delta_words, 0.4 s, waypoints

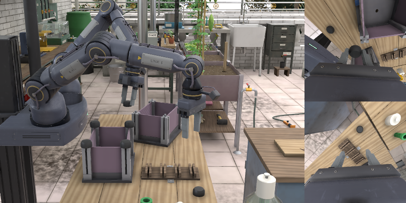R 133 466 1181, 0 100 0, -59 0 -81, 66. L -108 487 1587, -16 97 -21, 81 1 -59, 40. Base. Camera 673, 0 29 96, 100 0 0

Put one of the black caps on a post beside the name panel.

R right 0 L right 37 down 11 away 1 tipaway 0 close 39 B500500500
